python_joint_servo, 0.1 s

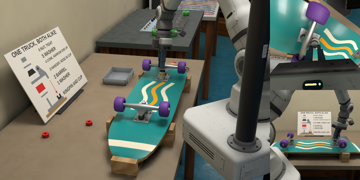R joints -2 37 101 13 54 94, 563 61 958, -19 17 -97, -96 16 21, 13. Torso joints 553. Base. Camera -651 718 1489, 83 -36 -43, -41 -91 -3
arm.servo_j([-0.042, 0.638, 1.766, 0.223, 0.935, 1.639])
arm.gripper.move(0.013)
torso.move(0.553)
base.move(0.000, 0.000, 0.000)

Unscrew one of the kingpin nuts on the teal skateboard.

arm.servo_j([-0.041, 0.639, 1.771, 0.223, 0.929, 1.515])
arm.gripper.move(0.009)
